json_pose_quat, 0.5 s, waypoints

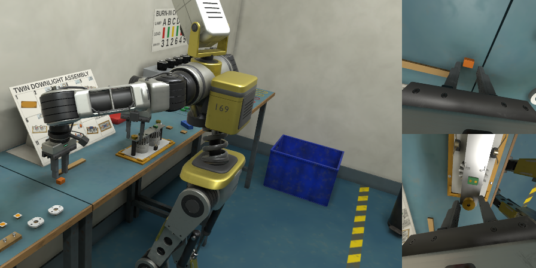R 312 -32 97, 1 0 -100, -93 -36 -1, 39. L 402 279 43, 0 0 -100, -3 100 0, 34. Base. Camera -421 1150 713, 33 -86 -38, -90 -41 13
{"right": {"position": [0.312, -0.032, 0.097], "rotation": [0.003, -0.824, 0.566, -0.001], "gripper": 0.039}, "left": {"position": [0.402, 0.279, 0.043], "rotation": [0.002, -0.017, 1.000, 0.000], "gripper": 0.034}, "base": [0.000, 0.000, 0.000]}

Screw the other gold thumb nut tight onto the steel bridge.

{"right": {"position": [0.313, -0.036, 0.117], "rotation": [0.003, -0.827, 0.563, -0.001], "gripper": 0.034}, "left": {"position": [0.401, 0.279, 0.042]}}
